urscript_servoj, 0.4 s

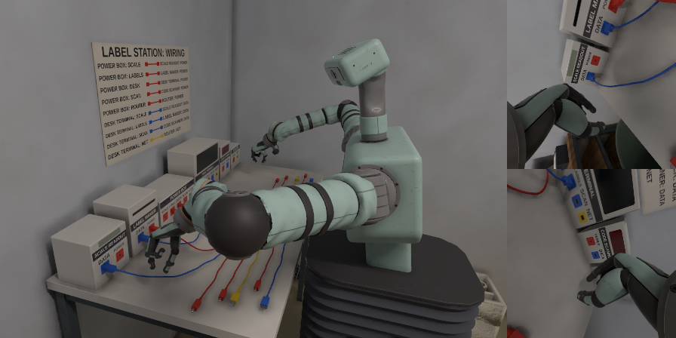R joints 43 102 -47 108 67 -57 50, 504 -525 100, 0 -43 -90, 100 2 0, 12, tips 13 22 104, 13 57 106, 5 36 62. L joints 85 81 -83 126 72 -95 93, 506 313 98, 1 43 -90, -100 3 1, 12, tips 13 -22 104, 13 -56 105, 5 -37 62. Torso joints 190. Base. Camera 131 865 574, 26 -90 -34, -96 -29 4
servoj([0.7462, 1.7813, -0.8224, 1.8795, 1.1778, -0.9891, 0.8787]) # right
rq_move(218) # right
set_thumb([0.013, 0.022, 0.104]) # right
set_index([0.013, 0.057, 0.106]) # right
set_middle([0.005, 0.036, 0.062]) # right
servoj([1.4901, 1.4159, -1.4481, 2.1944, 1.2567, -1.6554, 1.6196]) # left
rq_move(217) # left
set_thumb([0.013, -0.022, 0.104]) # left
set_index([0.013, -0.056, 0.105]) # left
set_middle([0.005, -0.037, 0.062]) # left
set_torso([0.190])
set_base([0.000, 0.000, 0.0000])

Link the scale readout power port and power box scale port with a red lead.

servoj([0.7296, 1.7614, -0.8291, 1.8781, 1.1308, -0.9910, 0.9215]) # right
rq_move(217) # right
servoj([1.4715, 1.3989, -1.4567, 2.1875, 1.2371, -1.6644, 1.6536]) # left
set_thumb([0.014, -0.022, 0.104]) # left
set_base([0.000, 0.000, -0.0001])
